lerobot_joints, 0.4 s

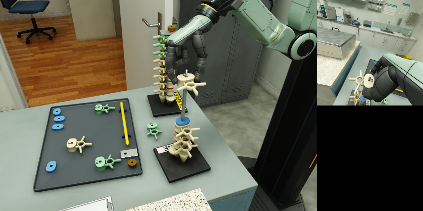R joints 3 -6 136 13 -90 21, 501 67 329, 6 39 -92, 98 -20 -2, 26, tips 20 25 149, 20 87 150, 8 54 76, -14 52 67. Torso joints 821. Base. Camera 766 610 686, -26 -75 -60, -95 32 0
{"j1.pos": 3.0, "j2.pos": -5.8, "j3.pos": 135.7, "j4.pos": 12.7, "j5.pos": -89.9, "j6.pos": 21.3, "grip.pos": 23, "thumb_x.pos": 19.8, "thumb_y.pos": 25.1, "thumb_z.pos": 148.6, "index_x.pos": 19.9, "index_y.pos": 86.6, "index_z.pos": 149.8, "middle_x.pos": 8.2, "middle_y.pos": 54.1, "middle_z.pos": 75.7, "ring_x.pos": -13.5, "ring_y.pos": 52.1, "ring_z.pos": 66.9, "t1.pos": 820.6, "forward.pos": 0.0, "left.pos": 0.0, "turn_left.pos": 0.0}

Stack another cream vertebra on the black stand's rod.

{"j1.pos": 2.8, "j2.pos": -11.8, "j3.pos": 125.1, "j4.pos": 13.0, "j5.pos": -73.6, "j6.pos": 17.8, "grip.pos": 10, "thumb_x.pos": 20.7, "thumb_y.pos": 39.6, "thumb_z.pos": 146.2, "index_x.pos": 21.7, "index_y.pos": 72.8, "index_z.pos": 147.4, "middle_x.pos": 8.2, "middle_y.pos": 53.8, "middle_z.pos": 75.9, "ring_x.pos": -13.5, "ring_y.pos": 52.1, "ring_z.pos": 66.9, "t1.pos": 820.6, "forward.pos": 0.0, "left.pos": 0.0, "turn_left.pos": 0.0}
